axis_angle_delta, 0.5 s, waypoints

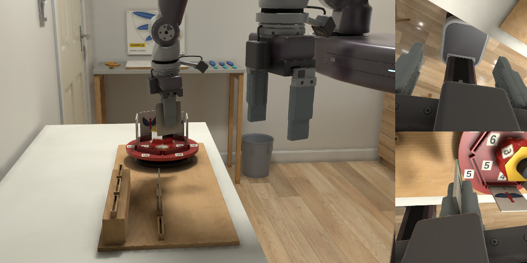R 376 -408 150, -9 -9 -99, -8 -99 10, 6. L 404 89 273, 0 0 -100, 0 -100 0, 94. Base. Camera 771 620 444, -40 -87 -28, -91 41 1

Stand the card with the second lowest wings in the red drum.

right position: -2.8 -3.4 -3.6; rotation: 0.02 0.19 0.98 14.2; gripper: 0.0
left position: 0.0 0.0 0.0; rotation: 0.59 -0.80 0.02 0.1
base: 0.0 0.0 0.0
